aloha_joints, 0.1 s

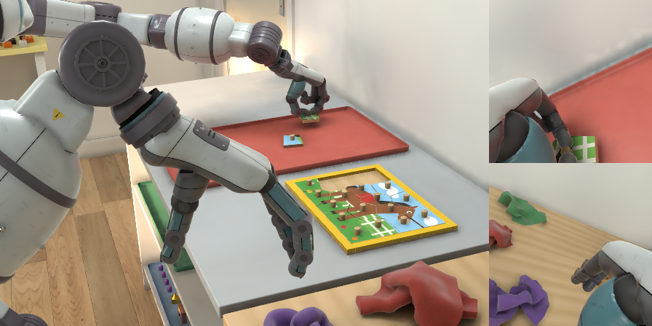R joints 63 54 -8 118 53 -98 27, 682 -397 263, 0 0 -100, 100 0 0, 119, tips 21 -14 152, 30 130 154, 6 130 155. L joints 56 71 -33 89 41 -61 57, 731 686 29, 3 2 -100, -78 -63 -3, 0, tips 24 -44 132, 27 -71 135, 9 -54 86. Torso joints 411. Base. Camera 787 -1025 654, -13 90 -41, 99 12 -4
[0.985, 1.246, -0.574, 1.550, 0.722, -1.066, 1.002, 0.00, 0.024, -0.044, 0.132, 0.027, -0.071, 0.135, 0.009, -0.054, 0.086, 1.095, 0.937, -0.131, 2.068, 0.922, -1.706, 0.475, 1.00, 0.021, -0.014, 0.152, 0.030, 0.130, 0.154, 0.006, 0.130, 0.155, 0.411, 0.000, 0.000, 0.000]

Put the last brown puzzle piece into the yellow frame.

[1.000, 1.251, -0.566, 1.569, 0.732, -1.097, 0.997, 0.00, 0.025, -0.051, 0.129, 0.028, -0.063, 0.131, 0.009, -0.054, 0.082, 1.094, 0.937, -0.131, 2.067, 0.922, -1.706, 0.474, 1.00, 0.021, -0.014, 0.152, 0.030, 0.130, 0.154, 0.006, 0.130, 0.155, 0.411, 0.000, 0.000, 0.000]
